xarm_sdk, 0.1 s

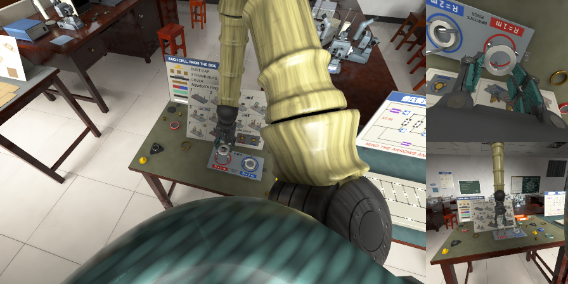R 492 -417 86, 0 0 -100, 81 59 0, 55. Base. Head -38 54. Camera 108 -45 832, 47 -36 -81, -62 -79 0
arm.set_servo_cartesian([491.9, -417.5, 86.5, -179.8, -0.2, 126.3])
arm.set_gripper_position(414)
base.move(0.0, 0.0, 0.0)
head.move(-38.0, 53.7)

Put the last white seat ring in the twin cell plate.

arm.set_servo_cartesian([491.4, -417.3, 83.9, -179.9, -0.2, 126.3])
arm.set_gripper_position(351)
base.move(0.2, 0.0, 0.0)
